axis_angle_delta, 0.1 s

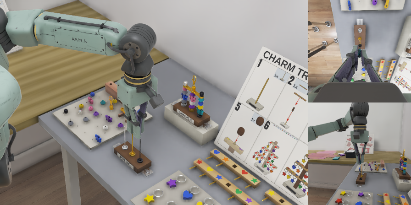R 607 -103 128, 0 0 -100, 96 -28 0, 7. Base. Camera -168 -657 935, 67 43 -61, 56 -83 2

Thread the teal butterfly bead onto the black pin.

position: -0.1 -1.1 -0.3; rotation: -0.04 -0.03 1.00 1.1; gripper: 0.5
base: 0.0 0.0 0.0
